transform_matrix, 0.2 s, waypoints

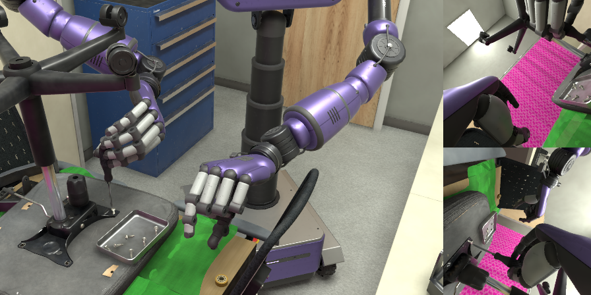R 533 -656 924, 50 -82 -27, 86 51 4, 26, tips 27 55 218, 37 107 219, 7 107 218, -21 102 213, -48 106 191. L 811 -475 846, 55 -51 -66, -27 64 -72, 45, tips 27 -33 218, 27 -131 220, 11 -76 130, -17 -70 116, -37 -68 104. Camera 1647 -705 1605, -81 26 -52, 29 96 2
right matrix: -0.105 0.859 0.502 0.533 0.248 0.511 -0.823 -0.656 -0.963 0.038 -0.267 0.924; gripper: 0.026; thumb: 0.027 0.055 0.218; index: 0.037 0.107 0.219; middle: 0.007 0.107 0.218; ring: -0.021 0.102 0.213; little: -0.048 0.106 0.191
left matrix: -0.789 -0.269 0.553 0.811 -0.575 0.639 -0.510 -0.475 -0.217 -0.720 -0.659 0.846; gripper: 0.045; thumb: 0.027 -0.033 0.218; index: 0.027 -0.131 0.220; middle: 0.011 -0.076 0.130; ring: -0.017 -0.070 0.116; little: -0.037 -0.068 0.104

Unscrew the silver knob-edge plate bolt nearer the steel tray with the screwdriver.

right matrix: -0.055 0.924 0.378 0.535 0.260 0.378 -0.888 -0.654 -0.964 0.050 -0.261 0.926; gripper: 0.011; thumb: 0.030 0.083 0.209; index: 0.035 0.089 0.213; middle: 0.008 0.100 0.216
left matrix: -0.789 -0.269 0.553 0.812 -0.575 0.639 -0.510 -0.475 -0.216 -0.721 -0.659 0.846; index: 0.026 -0.131 0.220; middle: 0.011 -0.076 0.129; ring: -0.018 -0.071 0.115
